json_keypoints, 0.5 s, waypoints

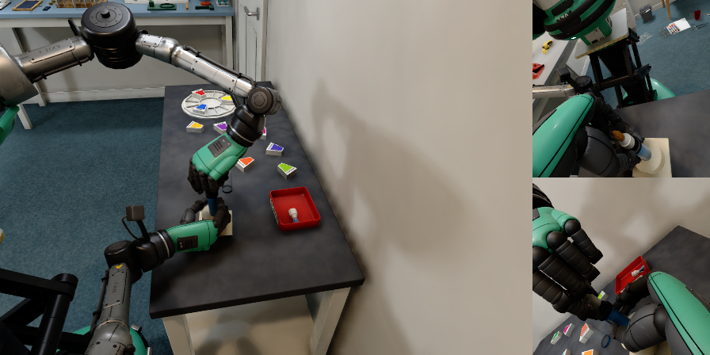R 480 163 880, 33 93 -14, 94 -34 -5, 16, tips 14 30 124, 22 60 125, 5 62 126, -10 43 55, -22 42 51. L 478 166 930, -6 12 -99, 92 39 -1, 19, tips 16 -22 124, 16 -68 125, 7 -44 66, -10 -42 59, -21 -40 54. Camera 485 -375 1409, 16 75 -65, 98 -17 4
{"right": {"points": [440.3, 51.0, 896.2, 463.3, 169.1, 880.7, 497.0, 156.8, 878.9], "thumb": [14.4, 30.0, 124.4], "index": [22.4, 60.1, 125.4], "middle": [5.3, 61.7, 125.8], "ring": [-10.3, 42.7, 55.4], "little": [-22.2, 42.2, 50.6]}, "left": {"points": [484.8, 151.6, 1049.1, 495.7, 173.6, 930.0, 460.1, 158.5, 930.3], "thumb": [15.8, -22.4, 124.1], "index": [15.9, -68.3, 125.2], "middle": [6.7, -44.1, 65.9], "ring": [-10.2, -42.2, 59.4], "little": [-21.5, -39.5, 53.9]}}

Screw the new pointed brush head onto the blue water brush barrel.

{"right": {"points": [439.9, 51.0, 895.1, 469.9, 166.6, 878.9, 489.7, 159.4, 877.8], "thumb": [18.0, 56.8, 114.4], "index": [20.2, 41.6, 117.5], "middle": [5.0, 52.8, 121.7], "ring": [-10.6, 42.1, 55.7], "little": [-21.6, 41.7, 51.1]}, "left": {"points": [493.7, 168.9, 1049.3, 483.0, 186.7, 929.7, 482.4, 149.7, 930.0], "thumb": [14.8, -24.4, 124.1], "index": [14.9, -69.0, 125.6], "middle": [6.7, -42.8, 73.4], "ring": [-10.1, -40.5, 65.6], "little": [-20.8, -39.2, 58.4]}}
